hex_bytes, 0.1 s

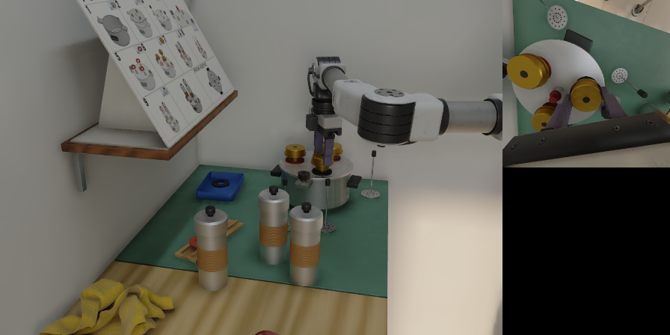R 180 484 1241, 0 100 0, 25 0 -97, 53. Base. Camera 633, 0 38 92, 100 1 0

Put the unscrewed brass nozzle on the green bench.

8008008008017FF52B9C1800800800
